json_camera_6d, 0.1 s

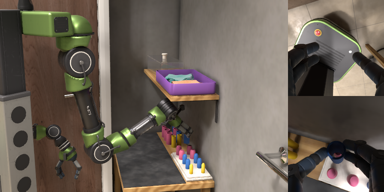R 204 176 1801, 62 59 51, 51 19 -84, 23, tips 0 -20 145, 12 19 146, -12 20 146. L -373 397 1855, 0 97 24, 98 5 -18, 56, tips 0 37 145, 12 -36 147, -12 -36 146. Base. Camera 1480, 0 -97 -24
{"right": {"position": [0.204, 0.176, 1.801], "rotation": [0.595, -0.782, 0.185, 0.509, 0.188, -0.840], "gripper": 0.023, "thumb": [0.000, -0.020, 0.145], "index": [0.012, 0.019, 0.146], "middle": [-0.012, 0.020, 0.146]}, "left": {"position": [-0.373, 0.397, 1.855], "rotation": [0.181, -0.240, 0.954, 0.983, 0.047, -0.175], "gripper": 0.056, "thumb": [0.000, 0.037, 0.145], "index": [0.012, -0.036, 0.147], "middle": [-0.012, -0.036, 0.146]}, "base": [0.000, 0.000, 0.000]}

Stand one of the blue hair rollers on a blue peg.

{"right": {"position": [0.218, 0.186, 1.763], "rotation": [0.658, -0.750, 0.073, 0.340, 0.208, -0.917], "gripper": 0.008, "thumb": [0.000, -0.014, 0.142], "index": [0.012, 0.013, 0.145], "middle": [-0.012, 0.014, 0.145]}, "left": {"position": [-0.373, 0.397, 1.855], "rotation": [0.181, -0.241, 0.953, 0.983, 0.046, -0.175], "gripper": 0.056, "thumb": [0.000, 0.037, 0.145], "index": [0.012, -0.036, 0.147], "middle": [-0.012, -0.036, 0.146]}, "base": [0.000, 0.000, 0.000]}
